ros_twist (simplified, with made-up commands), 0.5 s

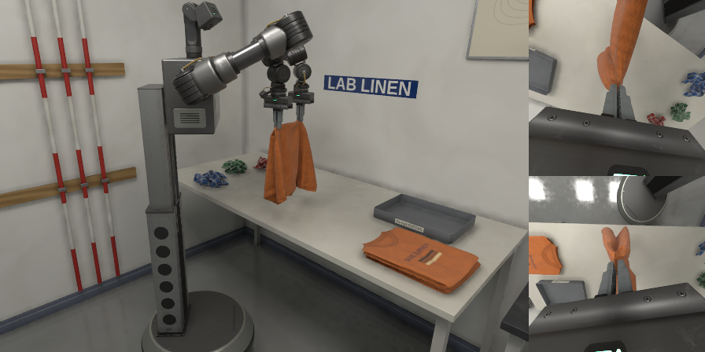R 381 -38 448, 0 0 -100, -81 59 0, 5. L 497 124 449, -1 1 -100, -81 58 1, 3. Base. Camera 243 -1524 736, 5 94 -32, 100 -5 1

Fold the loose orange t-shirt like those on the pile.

right_twist: {linear: {x: 0.000, y: 0.003, z: -0.001}, angular: {x: 0.00, y: 0.00, z: 0.00}}
right_gripper: {position: 0.004}
left_twist: {linear: {x: 0.000, y: 0.002, z: 0.001}, angular: {x: 0.00, y: 0.00, z: 0.00}}
left_gripper: {position: 0.002}
cmd_vel: {linear: {x: -0.083, y: 0.005}, angular: {z: -0.237}}
